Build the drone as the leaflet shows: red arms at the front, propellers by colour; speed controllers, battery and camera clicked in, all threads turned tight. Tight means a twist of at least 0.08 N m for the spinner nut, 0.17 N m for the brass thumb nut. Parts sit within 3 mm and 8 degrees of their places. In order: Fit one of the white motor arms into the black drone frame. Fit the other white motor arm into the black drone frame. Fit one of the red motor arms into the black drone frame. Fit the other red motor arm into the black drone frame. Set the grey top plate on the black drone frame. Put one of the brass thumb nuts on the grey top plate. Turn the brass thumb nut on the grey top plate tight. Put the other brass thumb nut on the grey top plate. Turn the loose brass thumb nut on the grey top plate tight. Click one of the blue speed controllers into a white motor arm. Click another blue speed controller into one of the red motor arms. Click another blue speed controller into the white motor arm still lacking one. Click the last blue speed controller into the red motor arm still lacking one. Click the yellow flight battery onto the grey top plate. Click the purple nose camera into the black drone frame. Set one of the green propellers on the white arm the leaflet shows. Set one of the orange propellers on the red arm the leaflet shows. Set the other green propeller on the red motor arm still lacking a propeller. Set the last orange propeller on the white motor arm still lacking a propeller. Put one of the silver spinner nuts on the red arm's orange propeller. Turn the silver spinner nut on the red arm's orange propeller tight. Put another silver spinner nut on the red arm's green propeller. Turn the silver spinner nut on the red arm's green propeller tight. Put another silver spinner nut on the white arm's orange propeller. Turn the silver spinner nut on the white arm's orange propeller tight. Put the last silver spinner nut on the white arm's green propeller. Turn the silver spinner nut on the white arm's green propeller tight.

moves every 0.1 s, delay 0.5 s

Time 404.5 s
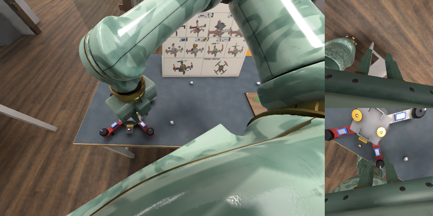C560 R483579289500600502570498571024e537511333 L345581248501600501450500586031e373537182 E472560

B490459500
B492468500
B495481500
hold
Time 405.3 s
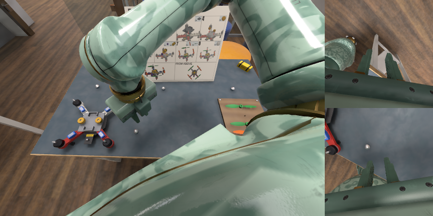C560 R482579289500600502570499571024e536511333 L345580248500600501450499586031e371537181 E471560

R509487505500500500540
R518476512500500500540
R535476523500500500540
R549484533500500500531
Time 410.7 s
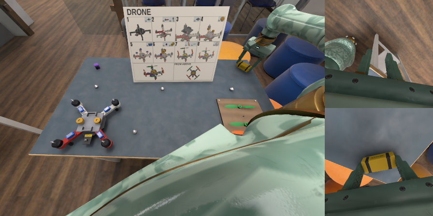C560 R617602379500600500438500578069e617535307 L345581248500600501450499586031e373537182 E471560

R469493457499504501500
R464495461499505501500
R459496466499505501500
R455497470499505501500
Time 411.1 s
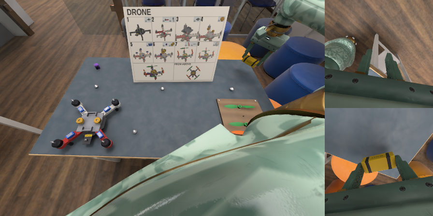C560 R612588369500600501442499581069e624535297 L345581248500600501450499586031e373537182 E471560

R453497474499505501500e498498506
R451498478499505500500e496500514
R450498481499504500500
R449498482499504501500
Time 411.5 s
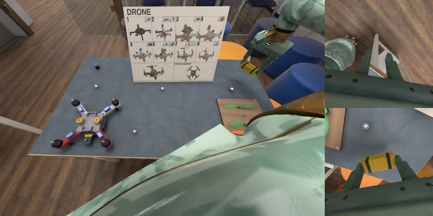C560 R599584352501600502447499585069e629536285 L345581248500600501450499586031e373537182 E471560

R449498482499505501500
R449499482499505501500
R448499482499504501500
R448498483500504501500
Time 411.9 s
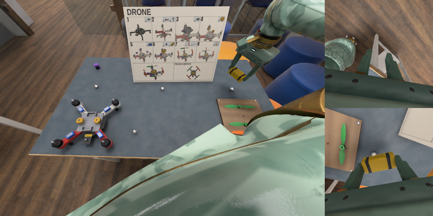C560 R580583341501600502454499589069e628535287 L345581248500600501450499586031e373537182 E471560

R449498483500505500500
R450498483499505500500e461495542
R450498483499504501500
R450498483500505501500
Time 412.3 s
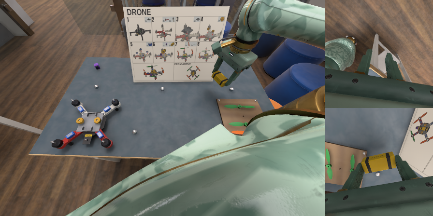C560 R559583334501600501460499591069e622533299 L345581248500600501450499586031e373538182 E471560

R450499482500505501500
R449498483500504501500
R449498483500504500500
R449498483500505500500
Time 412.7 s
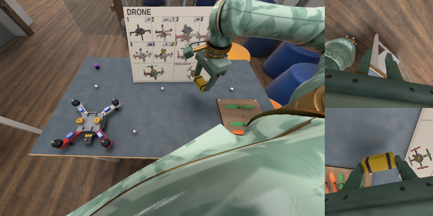C560 R537582327501600501466499594069e609533317 L345581248500600501450499586031e373537182 E471560

R449498483500505501500
R450498484500505501500
R450498483500505501500
R449497483500504501500
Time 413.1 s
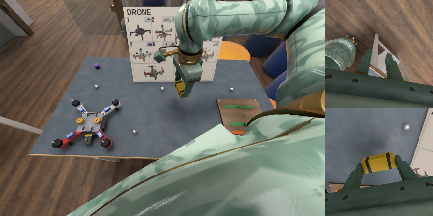C560 R516581320500600501472499596069e587530331 L345581248500600501450499586031e373538182 E471560

R449497483500504501500
R450498484500505501500
R450498484500505501500e449500489
R449498483500504501500
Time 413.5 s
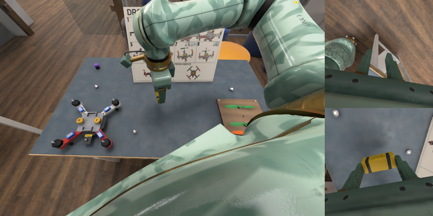C560 R495581313501600502479499598069e562526338 L345581248500600501450499586031e373538182 E471560

R449498483500504501500
R449499484500505501500
R449500484500505501500
R450503484500505501500
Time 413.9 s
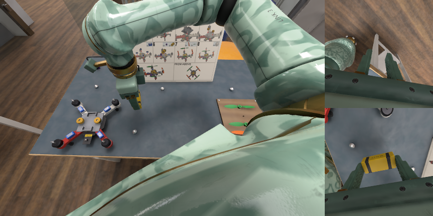C560 R474580307501600502486498599069e539523336 L345581248500600501450499586031e373538182 E471560

R452508484500504501500
R462514488500503501500
R474518492
R487512497500501502500
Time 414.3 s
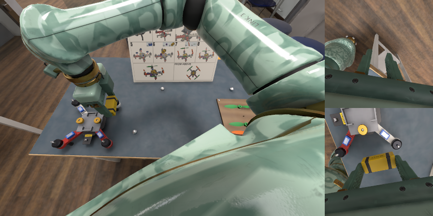C560 R452580300501600502492498600069e518522329 L345581248500600501450499586031e373537182 E471560

R496505500
R500500501
hold
hold
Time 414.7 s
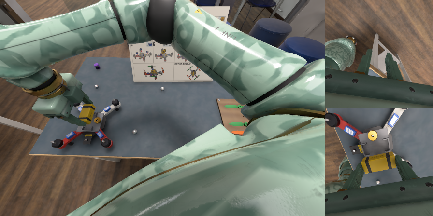C560 R433583293501600501498499600069e501525317 L345581248500600501450499586031e373538182 E471560

R501502501
R501504501501500499500
R501505500
R500505500
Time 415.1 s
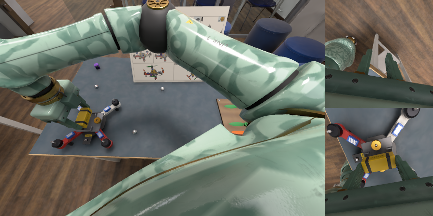C560 R430586292500600501499499600069e499528315 L345581248500600501450499586031e373537182 E471560

R501505500
R501505500
R501505500
R500505500
R500505500
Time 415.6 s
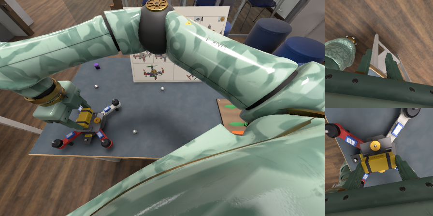C560 R430588293501600502499498600069e498529315 L345581248500600501450499586031e373537182 E471560

R500506500
R501506500
R501505500
R501505500
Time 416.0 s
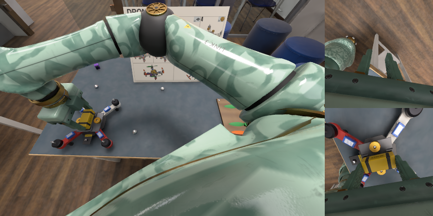C560 R430590293501600502499498600069e498530315 L345581248500600501450499586031e373537182 E471560

R501508500
R501510500
R501512501
R501514501
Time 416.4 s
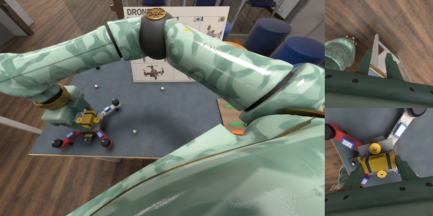C560 R430593293501600502499498600069e498532315 L345581248500600501450499586031e373537182 E471560

R500500500
hold
R500500500500500500500
hold
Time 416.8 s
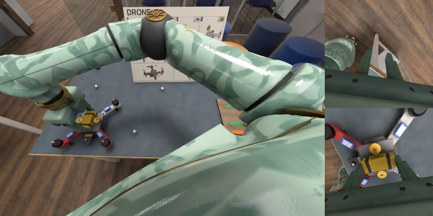C560 R430593293500600502499498600069e498533315 L345581248500600501450499586031e373538182 E471560

hold
hold
R501499500
R501498500
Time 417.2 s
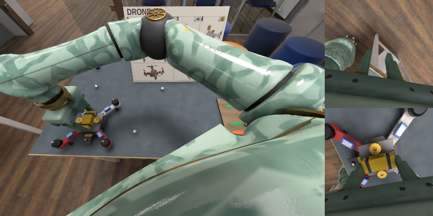C560 R430593292500600502499498600069e498532315 L345581248500600501450500586031e373537182 E471560

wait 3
R501499499 L503500516500506500506
R501500499500500499512 L505500534500514500500
R501500500 L507500552500523500500
R501497500 L508500560500531500500
R502482500 L509501566500535501500
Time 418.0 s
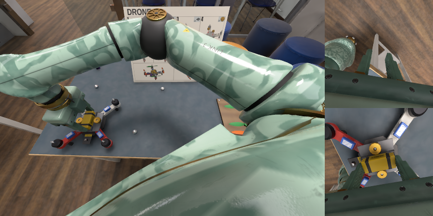C560 R430593293500600502499498600069e498532315 L345581248500600501450499586031e373537182 E471560

R506467503500501500500 L509503567500536501500
R521461512500503500500 L509508565501536501500
R537463522500504500500 L509514559501533501500
R550472530500505500500 L507521543500524501500
